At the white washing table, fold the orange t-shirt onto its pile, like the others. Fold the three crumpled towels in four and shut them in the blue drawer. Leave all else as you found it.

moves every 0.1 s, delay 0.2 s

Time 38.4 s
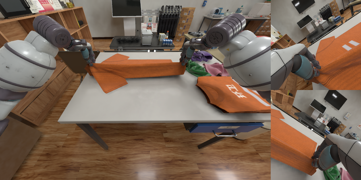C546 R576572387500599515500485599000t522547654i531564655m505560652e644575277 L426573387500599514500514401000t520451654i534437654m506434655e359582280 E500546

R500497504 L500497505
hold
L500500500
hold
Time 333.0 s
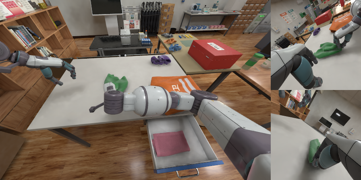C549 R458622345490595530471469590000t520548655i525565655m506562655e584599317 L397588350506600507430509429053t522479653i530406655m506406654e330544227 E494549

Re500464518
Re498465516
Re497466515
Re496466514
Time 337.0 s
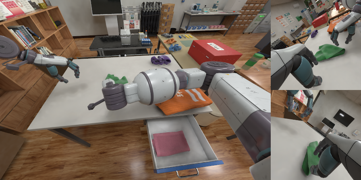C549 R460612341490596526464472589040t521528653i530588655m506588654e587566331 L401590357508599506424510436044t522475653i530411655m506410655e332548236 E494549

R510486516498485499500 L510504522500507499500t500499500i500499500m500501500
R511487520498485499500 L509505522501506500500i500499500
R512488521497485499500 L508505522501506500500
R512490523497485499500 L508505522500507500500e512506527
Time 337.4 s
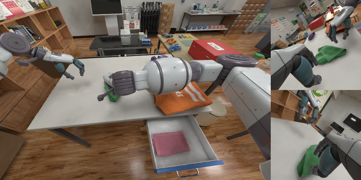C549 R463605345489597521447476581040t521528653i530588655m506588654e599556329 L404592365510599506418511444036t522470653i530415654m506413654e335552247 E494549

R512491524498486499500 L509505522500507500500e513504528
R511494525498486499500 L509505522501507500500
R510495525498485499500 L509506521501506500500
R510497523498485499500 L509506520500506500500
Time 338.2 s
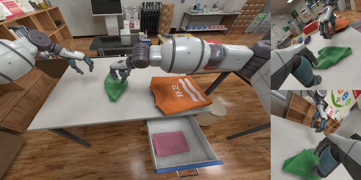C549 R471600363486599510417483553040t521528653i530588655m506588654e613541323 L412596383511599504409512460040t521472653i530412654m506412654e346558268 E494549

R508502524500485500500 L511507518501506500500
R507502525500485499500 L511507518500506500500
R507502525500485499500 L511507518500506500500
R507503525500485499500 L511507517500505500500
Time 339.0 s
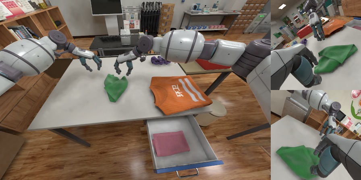C549 R477601382485599503402485516040t521528653i530588655m506588654e610543325 L420602397513599502404513476040t521472653i530412654m506412654e360562286 E494549

R505508528500485499500e474514510 L512508516500505500500
R504509525500487500500e474512510 L511508514500505500500
R504508522500489500500 L509506512501504500500
R503507517500491499500 L507505508500504500500
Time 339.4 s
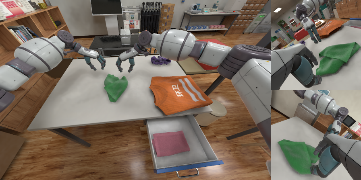C549 R480604393486599500401486496040t521528653i530588655m506588654e601549329 L425605403513599501402513484040t521472653i530412654m506412654e368562295 E494549

R502505512500494499500 L505503505
R500501506500497499500 L503501503500501500500
hold
R500499500
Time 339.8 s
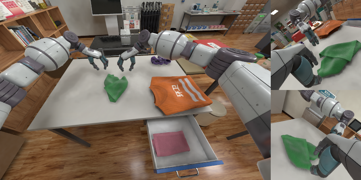C549 R481607401486599497403486483040t521528653i530588655m506588654e592553332 L428607407514599501402514490040t521472653i530412654m506412654e374563300 E494549

hold
hold
hold
R498503500501499500500 L501503501500501501500
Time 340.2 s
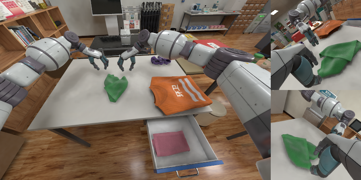C549 R481607401487599497403486482040t521528653i530588655m506588654e591552333 L429608408514599501401514490040t521472653i530412654m506412654e374563300 E494549

R497506499501498499500 L503505501500503501500
R494510499501496498500 L506509502500505502500
R493514500500495497500 L507512503500506502500
R492518500501493497500 L508516503500507503500
R492520499501493496500 L508519503500508504500
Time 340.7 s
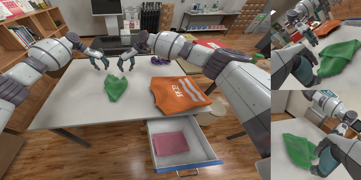C549 R480609401488599498403488479040t521528653i530588655m506588654e589553333 L430609408512599500401512493040t521472653i530412654m506412654e377563302 E494549

R492521499501492496500e481503504 L507519502501508504500
R493520499501492496500e480502505 L507519502501508504500
R495521500501494497500e484504503 L505520501500506504500
R495520499501495497500 L505520501500505503500
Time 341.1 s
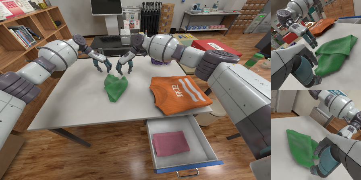C549 R477617401493600498405492469040t521528653i530588655m506588654e582555335 L433616409508600500400508504040t521472653i530412654m506412654e383564306 E494549

R498520500501496497500 L503518500500503503500
R497517500501497498500 L503516500501502502500
R498513500501498499500 L501512500501501502500
R499509499501499499500 L500509500500501501500
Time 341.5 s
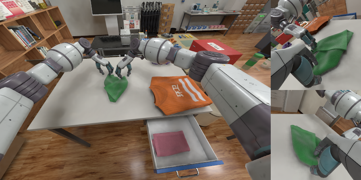C549 R475625400497600499408497462040t521528653i530588655m506588654e575558336 L434624409504600499401504511040t521472653i530412654m506412654e388566309 E494549

L500504500
R500502500
hold
hold
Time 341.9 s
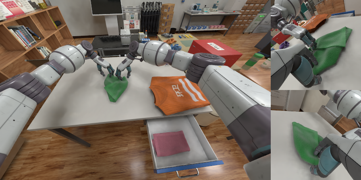C549 R475629400498600500408499460040t521528653i530588655m506588654e574559336 L435628409502600500401502513040t521472653i530412654m506412654e389568309 E494549

hold
L500501500
R500502500 L501502500
R500503500 L501504500
R500504500 L500504500
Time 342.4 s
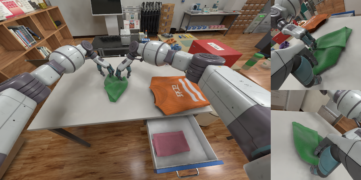C549 R475629401498600500408499460040t521528653i530588655m506588654e574560336 L434628409502600500401502513040t521472653i530412654m506412654e389568309 E494549

R500503500 L500504500
R500504500 L500503500
R500503500 L500504500
R500504500 L500504500
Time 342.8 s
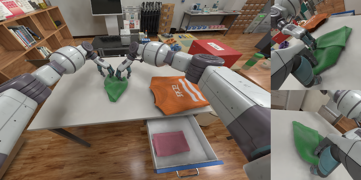C549 R475631400498600500408498460040t521528653i530588655m506588654e574560336 L435630409502600500401502513040t521472653i530412654m506412654e390568309 E494549

R500503500 L500505500
R500504500
R500504501
hold
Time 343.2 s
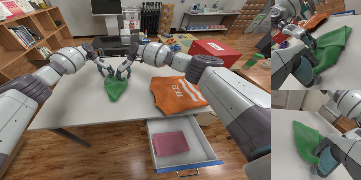C549 R475632401498600500408498460040t521528653i530588655m506588654e573561336 L435631409502600500401502513040t521472653i530412654m506412654e390569309 E494549

L500504500i500499501
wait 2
Ri500501500
Lm500499501
Rm500501501 Li500498500
hold
Rt500502500i500499500m500499500 Lt500498500i500502500m500501501
Rt500505500i500496500m500495500 Lt500495500i500505500m500505500
Rm500494500
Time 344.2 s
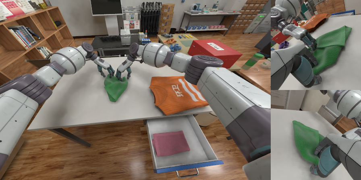C549 R475632401498600500408498460040t521528653i530588654m506588655e573562336 L435631410503600500401503513039t521472653i530413655m506412654e390569309 E494549

Rt500504500i500496500m500495500 L499505501t500495500i500506500m500506500
Rt500504500i500496500m500494500 Lt500496500i500506500m500505500
Rt500504500i500496500m500494500 Lt500496500i500506500m500505500
Rt500504500i500495500m500494500 Lt500496500i500506500m500505500
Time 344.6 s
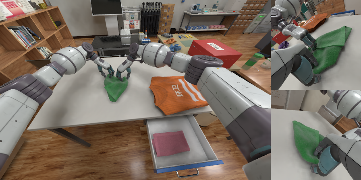C549 R475632401498600500408498460031t522533653i530585654m506583655e573562336 L435631410503600500401503513029t521467653i530417655m506418654e390569309 E494549

Rt500504500i500495500m500494500 Lt500496500i500507500m500505500
R500504501t500504500i500495500m500494500 Lt500496500i500507499m500505500
Rt499504500i500495500m500494499 Lt500496500i500508499m500505500
R501505501t499504500i500494500m500493499 L498505500t500496500i500507499m500505500
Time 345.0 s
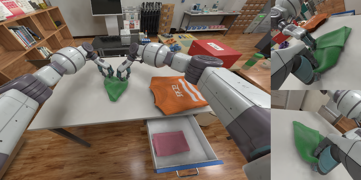C549 R475632401498600500408498460021t522537653i530581655m506576655e573562336 L435631410503600500401503513019t522462653i530423655m506423655e390569310 E494549

Rt499505500i500494500m500494499 Lt499495500i500506500m500505500
Rt500505500i500494500m500494500 Lt499495500i500506500m500505500
R501504501t500505500i500500499m500494500 Lt499495500i500506500m500505500
Rt500505500m500494500 Lt500495500i500507499m500505500
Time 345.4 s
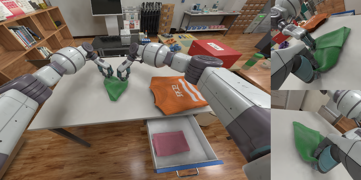C549 R475632401498600500408498460011t521542653i530576655m506569655e573562336 L435631410503600500401503513008t522458653i530430655m506429654e390569309 E494549

R501505501t500506499m500494499 Lt500494500i500505499m500505500
Rt500507499m500494499 L498505501t500493499i500502499m500506499
Rt500503499i500501500m500497498 Lt500492498i500507498m500503499
Rt501513496i500494499m501494497 Lt502481494i500515495m500507497
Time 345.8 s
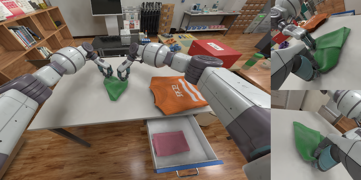C549 R475632401498600500408498460006t521545654i530576654m505566656e573562336 L435630409502600500401502513003t521456655i530433656m506432655e390569309 E494549

Rt502523492i500488497m501490495 L499505501t503472489i499522492m501510495
Rt503529489i499483495m501488494 Lt503469488i499523491m501511495
hold
Rt503526489m501487494 Lt504468487
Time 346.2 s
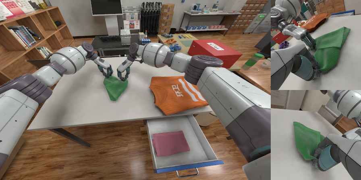C549 R475632401498600500408498460000t522548653i530573654m505566656e573562336 L435630410502600500401502513001t521455654i530434656m506434655e390569309 E494549

R501505501i500487495m502487494 L499504501i504523491
hold
Rt503526489 L499505501
hold
R501504501 Lm500510495
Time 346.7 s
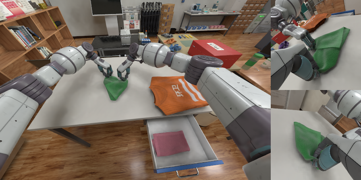C549 R475632401498600500408498460000t522549653i530572654m506566656e573562336 L435630410502600500401502513000t520455654i527434656m506435655e390569310 E494549

hold
hold
hold
R501505500
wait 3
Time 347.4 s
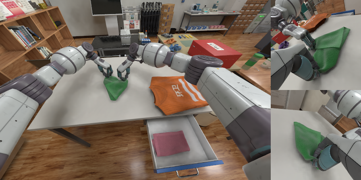C549 R475632401498600500408498460000t522549653i530572654m506566656e573562336 L435631410502600500401502513000t521455654i528434656m505435654e390569310 E494549

R501504501
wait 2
R501501500 L499501500
R501496500 L499497499
R502490500499501499500 L498491499500499501500
R501483500 L498485498
R502478499500502500500 L498479497
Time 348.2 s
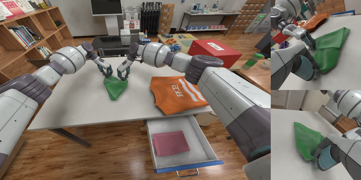C549 R475632400498600500408498460000t522549653i530572654m506566656e573561336 L435630409502600500401502513000t521455654i528434656m505435654e390569309 E494549

R502476497500503500500 L498477495500499500500
R503476496500503500500e512486500 L498476494500498500500
R503477496499503500500e511485500 L497477493500497500500
R503477495499503501500 L496478491500497499500
